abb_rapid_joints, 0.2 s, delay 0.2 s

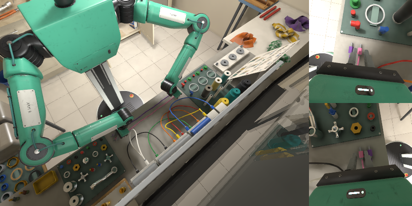R joints 71 24 -112 105 -116 97 0, 441 -162 44, -1 -50 -87, -100 1 0, 24. L joints 74 49 -117 112 -126 88 -16, 447 351 44, 1 50 -87, 100 -2 0, 24. Torso joints 786. Base. Camera 756 -107 923, -35 28 -89, 63 78 0
T_ROB_R: MoveAbsJ [70.7,24.2,-111.8,105.0,-116.4,97.4,0.5], vmax, fine, tool0;
T_ROB_R: g_MoveTo 23.8;
T_ROB_L: MoveAbsJ [74.0,49.1,-116.7,111.7,-126.4,88.3,-15.6], vmax, fine, tool0;
T_ROB_L: g_MoveTo 23.8;
Set_torso [786.3];
Set_base [0.0,0.0,0.0];

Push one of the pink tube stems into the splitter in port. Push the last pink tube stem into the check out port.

T_ROB_R: MoveAbsJ [70.4,24.0,-112.0,104.6,-116.7,97.1,0.4], vmax, fine, tool0;
T_ROB_L: MoveAbsJ [74.1,48.6,-117.7,111.1,-126.4,87.5,-15.3], vmax, fine, tool0;
